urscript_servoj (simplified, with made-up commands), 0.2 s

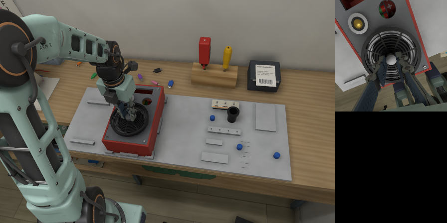R joints -12 13 -10 126 3 41 11, 400 22 154, 0 0 -100, -19 -98 0, 22. Torso joints 397. Base. Camera -47 -259 862, 55 17 -82, 17 -98 -9
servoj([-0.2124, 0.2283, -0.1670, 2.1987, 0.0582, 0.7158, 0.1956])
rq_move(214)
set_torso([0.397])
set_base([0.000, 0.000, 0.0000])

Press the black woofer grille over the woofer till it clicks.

servoj([-0.2133, 0.2284, -0.1677, 2.1974, 0.0564, 0.7165, 0.1970])
rq_move(229)
set_base([0.000, 0.000, 0.0002])
